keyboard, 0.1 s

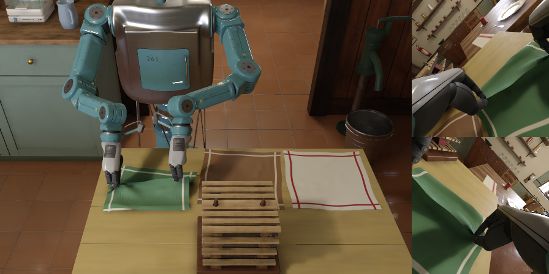R -279 949 955, 0 100 0, -9 0 -100, 0, tips 15 41 123, 18 54 124, 7 45 63. L -86 917 949, 0 100 0, 0 0 100, 0, tips 15 -39 123, 17 -53 124, 7 -45 63. Base. Camera 1779, 0 62 78, 100 0 0

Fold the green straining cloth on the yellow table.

R> r7 index 0 -1 0 L> r2
